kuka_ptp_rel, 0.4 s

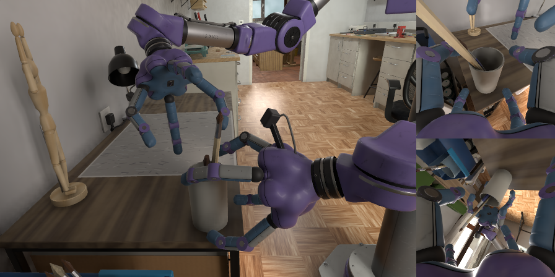R joints 43 18 56 96 -112 -128, 752 -272 180, 21 69 -70, -94 33 4, 124, tips 0 -72 179, 146 0 158, 0 72 179, -146 0 157. L joints 45 -17 23 81 -59 53, 751 -190 78, 32 -87 -37, -57 -49 66, 139, tips 0 79 179, 80 0 179, 0 -79 179, -79 0 179. Camera 1024 119 361, -59 -71 -39, -75 66 -6

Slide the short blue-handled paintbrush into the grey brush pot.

R: PTP_REL {A1 -7.23, A2 -3.39, A3 13.99, A4 -14.07, A5 4.48, A6 14.82}
R: GRIP(123.8)
L: PTP_REL {A1 -7.02, A2 3.24, A3 15.19, A4 -0.48, A5 -13.48, A6 10.21}
L: GRIP(139.6)
